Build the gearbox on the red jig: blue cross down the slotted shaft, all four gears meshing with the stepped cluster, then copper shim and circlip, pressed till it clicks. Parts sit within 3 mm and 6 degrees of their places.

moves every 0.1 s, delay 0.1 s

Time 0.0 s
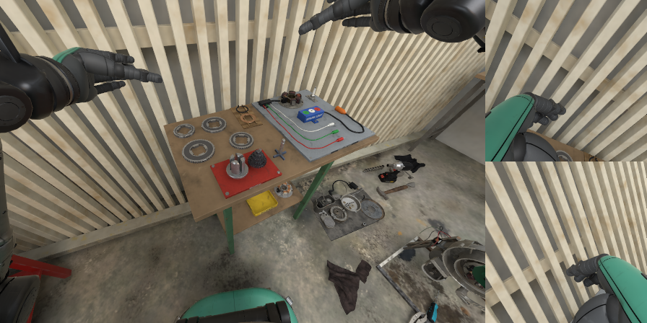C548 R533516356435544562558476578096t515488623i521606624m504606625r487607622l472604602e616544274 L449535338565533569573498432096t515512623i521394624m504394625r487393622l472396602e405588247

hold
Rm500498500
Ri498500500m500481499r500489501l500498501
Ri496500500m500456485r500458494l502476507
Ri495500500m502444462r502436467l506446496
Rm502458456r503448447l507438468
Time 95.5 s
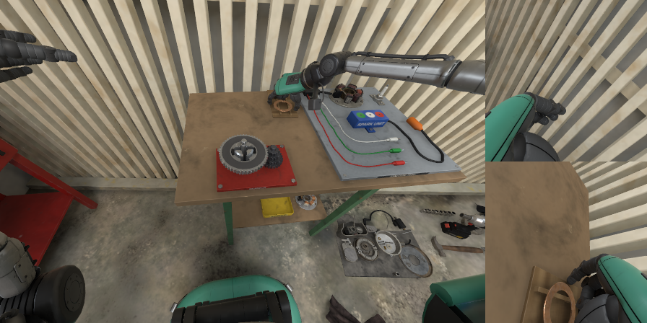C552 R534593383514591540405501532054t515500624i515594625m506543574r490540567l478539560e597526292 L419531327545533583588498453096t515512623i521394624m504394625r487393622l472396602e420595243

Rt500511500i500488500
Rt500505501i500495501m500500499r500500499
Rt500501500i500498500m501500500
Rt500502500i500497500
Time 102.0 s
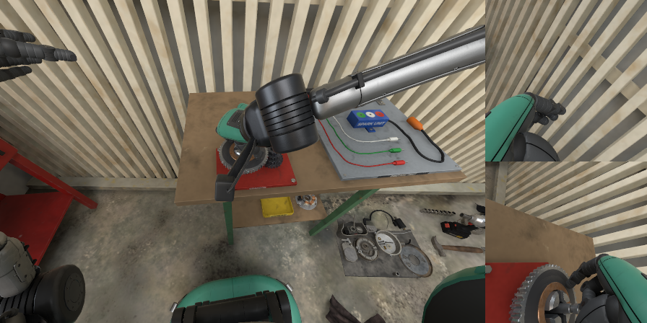C552 R501576315526591533420501560045t514506625i515587625m506544564r490542557l478542552e587499289 L419531327545533583588498453096t515512623i521394624m504394625r487393622l472396602e420595244

R500495500i501501500
R500489500
R501477501t501500500i500502500m500499503r500500502l500500502e506490490
R503469505500499500500m500499506r500499504l500500503e510489486
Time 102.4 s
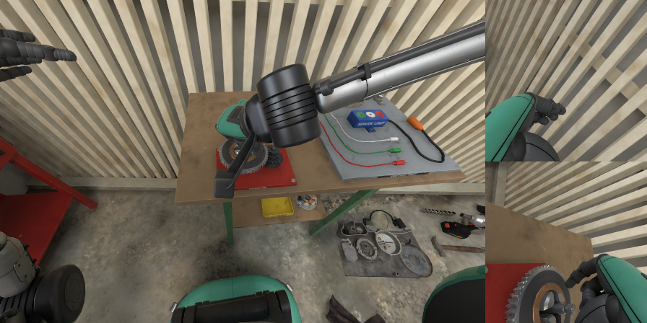C552 R501573315526591533420501560047t515504625i515588626m506544564r490542557l478542552e588498288 L419531327545533583588498453096t515512623i521394624m504394625r487393622l472396602e420595244

R509472520500497500500m500500506l501498505e518497486
R516482536500494500500m500500506r501497504l500499503e523509489
R521493546500492500500t499500500m500500504r501498504e523515492
R523501549500491500500m500500503l500500502e520518495
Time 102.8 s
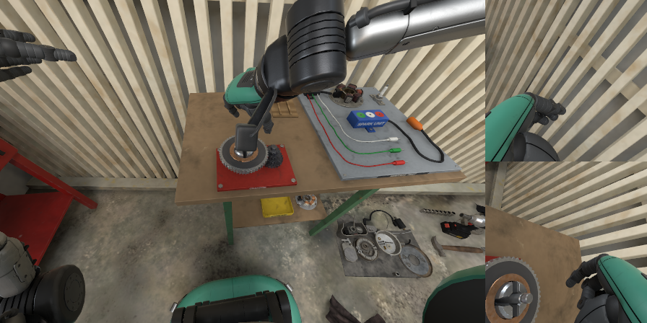C552 R505563326524591535417501555047t516505625i515589626m506544572r490540562l478540557e595497283 L419531327545533583588498453096t515512623i521394624m504394625r487393622l472396602e420595244

R523505550500490500500r500501503l501499503e515518498
R523509549500490500500e510517501
R523511549501490500500l501499501e505515504
R523515549501490500500e500515508
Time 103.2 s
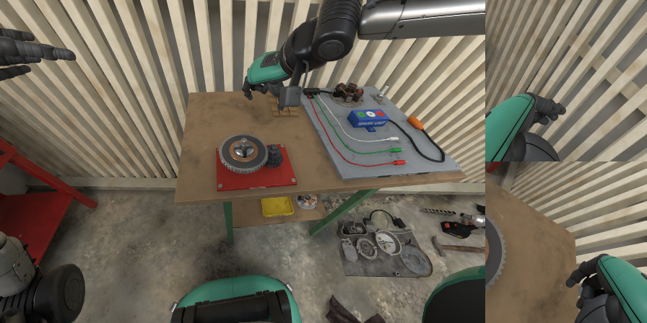C552 R514566348518591537410501543047t515505625i515589626m506544574r490540566l479540560e601505282 L419531327545533583588498453096t515512623i521394624m504394625r487393622l472396602e420595244

R522516548501490500500
R522517547501490500500
R522517548501490500500
R522517548501490500500
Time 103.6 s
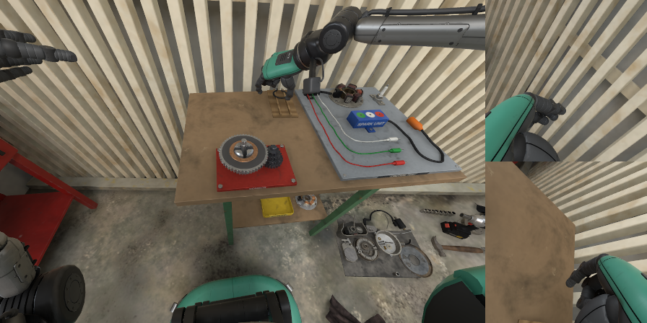C552 R522574369513591539404500530047t515505625i515589626m506544574r490540566l479539559e600512286 L419531327545533583588498453096t515512623i521394624m504394625r487393622l472396602e420595244

R522516547501489500500
R522516546501490500500
R519514541501491500500
R516512535501493500500
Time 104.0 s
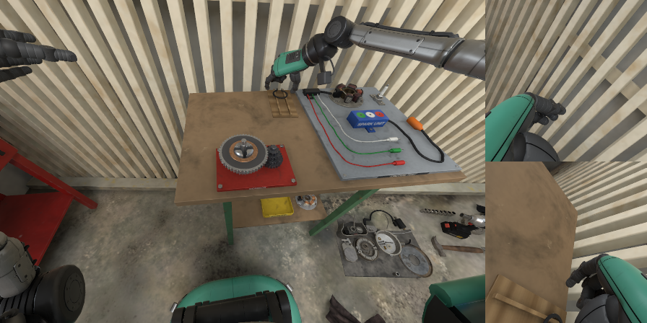C552 R530581389506591540401500515047t515505625i515589626m506544574r490540566l479539559e593525294 L419531327545533583588498453096t515512623i521394624m504394625r487393622l472396602e420595244

R512507524501495499500
R508504514501497499500
R504501507
R502500502501500500500
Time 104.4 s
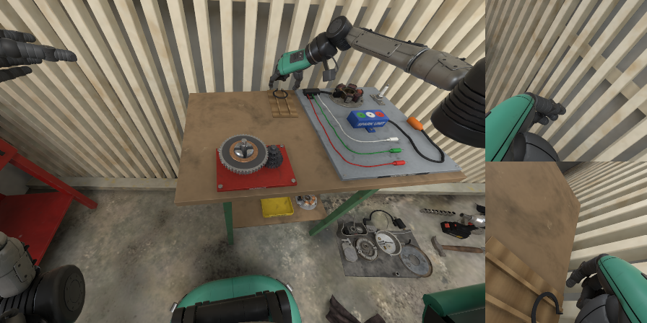C552 R534584398503591541400500508047t515505625i515589626m506544574r490540566l479539559e582532300 L419531327545533583588498453096t515512623i521394624m504394625r487393622l472396602e420595244

hold
hold
R499503501
R499506503e494500502
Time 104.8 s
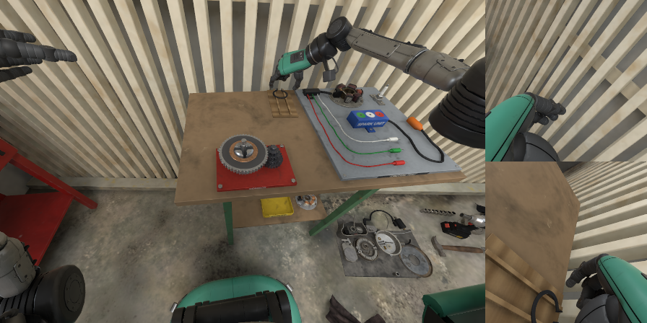C552 R534584399503591542400500508047t515505625i515589626m506544574r490540566l479539559e582532300 L419531327545533583588498453096t515512623i521394624m504394625r487393622l472396602e420595244

R499510505
R500512506501500499500
R499513504
R500510503
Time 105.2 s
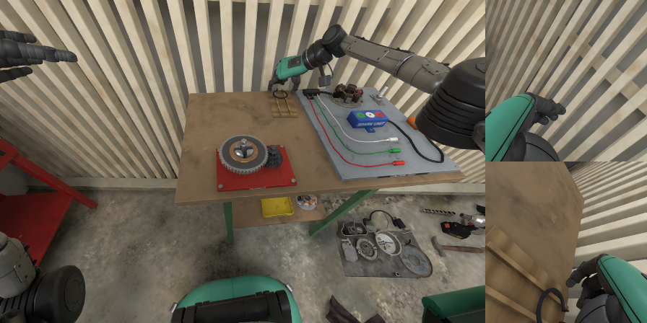C552 R534589401504591542400500508047t515505625i515589626m506544574r490540566l479539559e578534302 L419531327545533583588498453096t515512623i521394624m504394625r487393622l472396602e420595243

R500508501
R500507500
hold
hold
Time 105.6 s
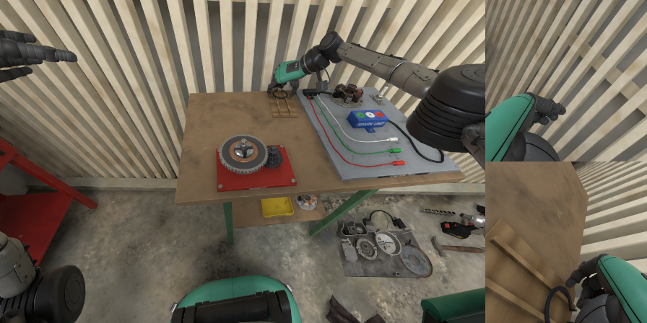C552 R534592401504591542400500508047t515505625i515589626m506544574r490540566l479539559e577536302 L419531327545533583588498453096t515512623i521394624m504394625r487393622l472396602e420595244

hold
Rt500504500i500495500
Rt500510500i500490500
Rt500511500i500489500
Rt500501500i500498500
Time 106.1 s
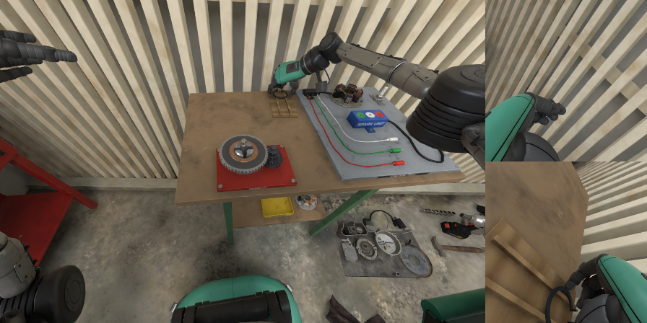C552 R534592401504590542400500508038t515510625i515583626m506544574r490540566l479539559e577536302 L419531327545533583588498453096t515512623i521394624m504394625r487393622l472396602e420595243

Rt501504500i501495500m500500498r500500498l500500498
Rt501505500i501494500m500500497r500500497
Rt501507499i501493499m500500497l501500497
Rt500508499i500493499m500500497r500500497
Rm500500497r500500497l500500498
Rm500500497l500500498
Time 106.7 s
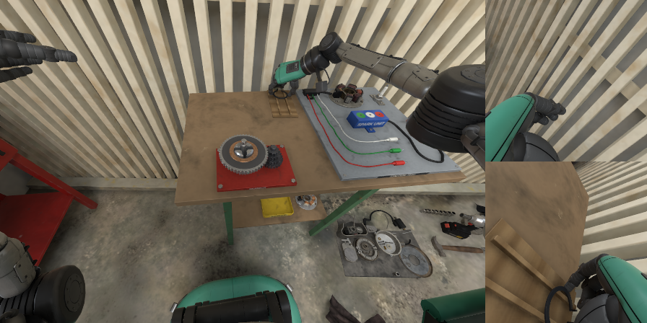C552 R534592401504590542400500508035t515512624i515580625m506544570r491540563l479539557e577536302 L419531327545533583588498453096t515512623i521394624m504394625r487393622l472396602e420595243

Rm500500497r500500497l500500498
R500497500
R500492500m500500497r499501498l500501498
R500487500
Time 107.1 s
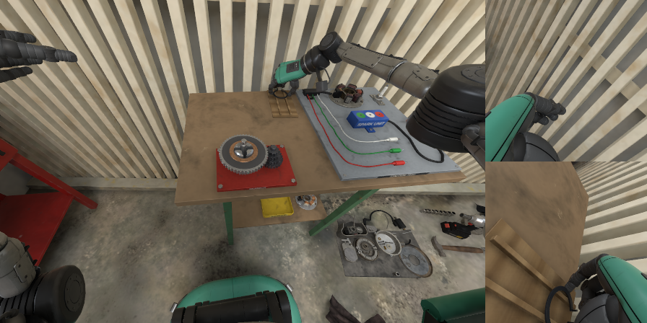C552 R534592402504591542400500508035t515512624i515581625m507544567r491540559l479539554e577536302 L419531327545533583588498453096t515512623i521394624m504394625r487393622l472396602e420595243

R500486499
R500489499m500501499r500501499l500501499
hold
hold
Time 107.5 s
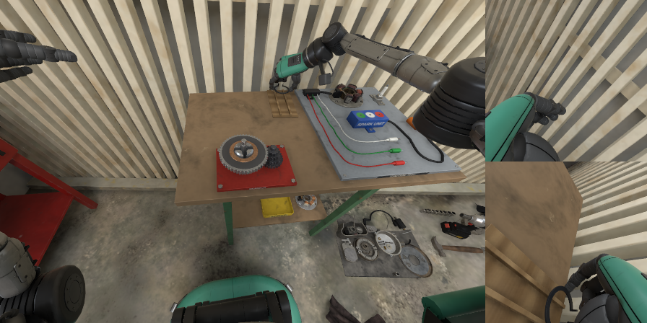C552 R534587401504590542400500508035t515512624i515581625m507544564r490541558l478541553e578534302 L419531327545533583588498453096t515512623i521394624m504394625r487393622l472396602e420595244

hold
R500495500500502500500
R499490500500504500500
R499482498500507500500
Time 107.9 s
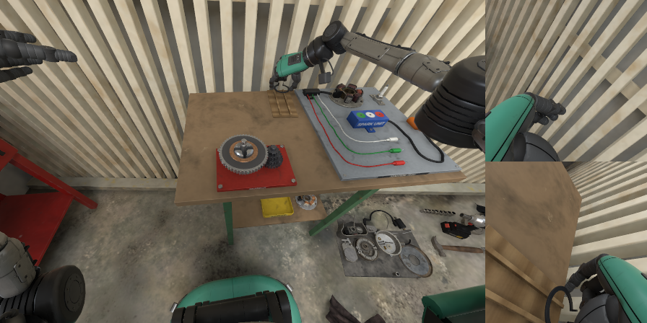C552 R534586401505590542401500510036t515512624i515581625m506545564r490541558l478541552e578533302 L419531327545533583588498453096t515512623i521394624m504394625r487393622l472396602e420595243

R498475496500511500500e514479494
R496468491500514501500e518470490
R493466485500516500500
R489469478500517500500
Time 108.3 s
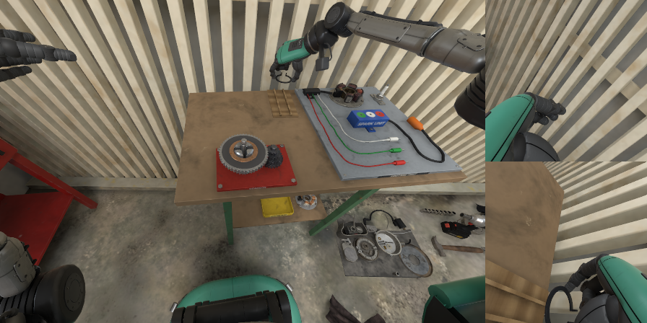C552 R533575399512591541404500527036t515512624i515581625m506545564r490541558l478541552e583525299 L419531327545533583588498453096t515512623i521394624m504394625r487393622l472396602e420595243

R485476471500518501500
R484484466499518501500
R484491464499518501500e508475486
R483496463499518500500e507485489
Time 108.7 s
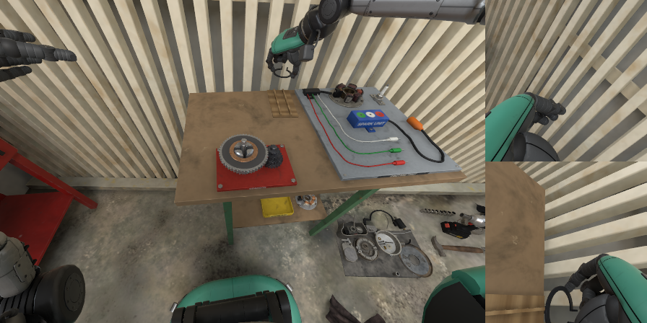C552 R528566386522590537414500551036t515512624i515581625m506545564r490541558l478541552e590510292 L419531327545533583588498453096t515512623i521394624m504394625r487393622l472396602e420595244

R482499463499518500500e503491494
R482500463499518500500e501495497
R483499463500518500500e497494499
R483499463500518500500
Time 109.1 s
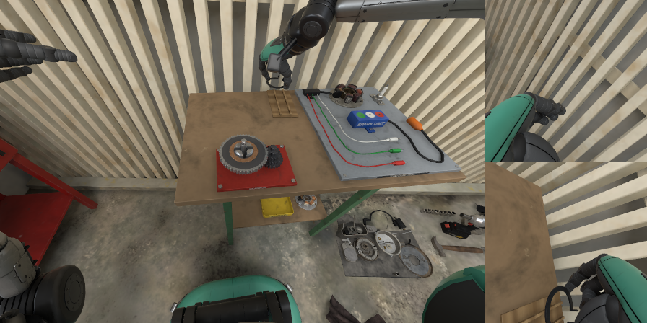C552 R521566370531590530430500571036t515512624i515581625m506545564r490541558l478541552e592505289 L419531327545533583588498453096t515512623i521394624m504394625r487393622l472396602e420595243

R482499463500518501500
R482499464499518501500
R483499464499518500500
R483500463499518500500e476485504
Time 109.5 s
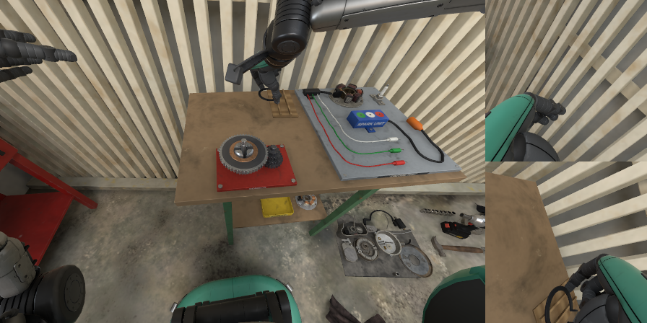C552 R515565353537591521451499587036t515512624i515581625m506545564r490541558l478541552e588501290 L419531327545533583588498453096t515512623i521394624m504394625r487393622l472396602e420595244

R483500463499518500500e473485504
R483500463499518500500e470486504
R483500463499518500500
R483500463499518500500
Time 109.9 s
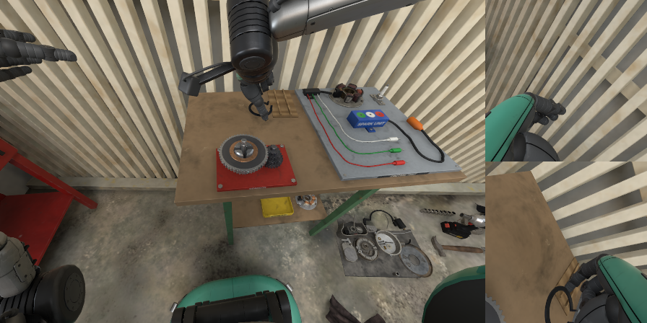C552 R509565337541591511475499597036t515512624i515581625m506545564r490541558l478541552e577495291 L419531327545533583588498453096t515512623i521394624m504394625r487393622l472396602e420595244

R483500463499518500500
R485500466499517500500e468490500
R486502469498514500500e470490498
R489507476499509500500t499507500i501493500r500501500e478496500
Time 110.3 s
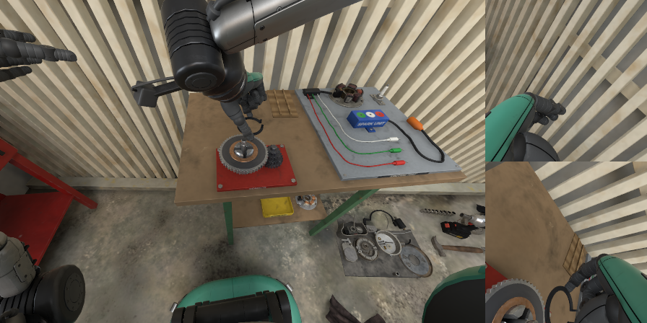C552 R503565322542591500500499600036t515512624i515581625m506545564r490541558l478541552e565491292 L419531327545533583588498453096t515512623i521394624m504394625r487393622l472396602e420595244

R493513484e485502503
R497514492
R499511497
hold
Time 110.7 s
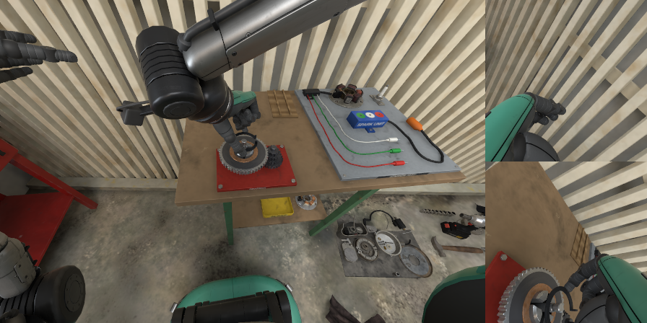C552 R500570316542591498506500600036t514512625i515581626m506545564r490542558l478541552e558491292 L419531327545533583588498453096t515512623i521394624m504394625r487393622l472396602e420595243

hold
hold
R500503501
R501507502
R501510502
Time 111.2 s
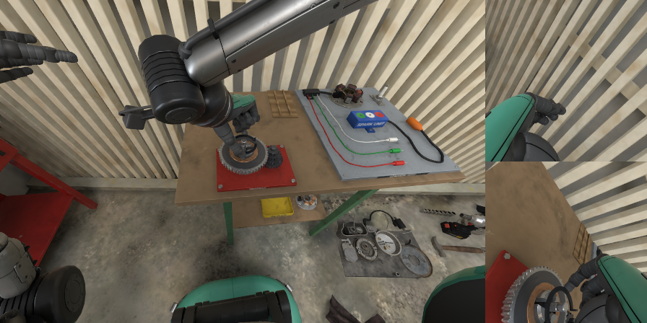C552 R500572316542591497506500600036t514512625i515581626m506545564r490542558l478541552e557492293 L419531327545533583588498453096t515512623i521394624m504394625r487393622l472396602e420595243

R501510502
R501509501
R501507500t501507499
R500504500
